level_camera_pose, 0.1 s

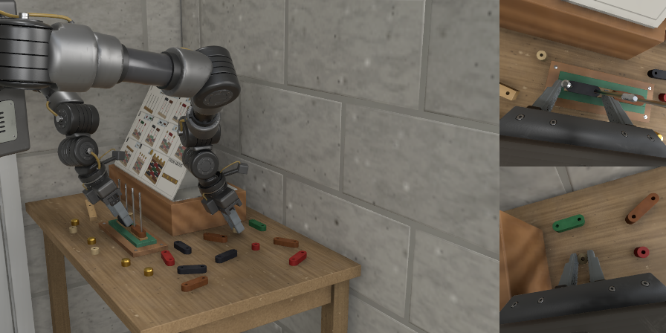R -37 564 1491, 40 88 25, 54 0 -84, 19. L -331 542 1510, 40 88 25, 54 0 -84, 76. Camera 589, 0 26 96, 100 1 0
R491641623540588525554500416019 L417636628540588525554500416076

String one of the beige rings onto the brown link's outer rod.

R486632621540588525554500416009 L410631625534591525559500420076
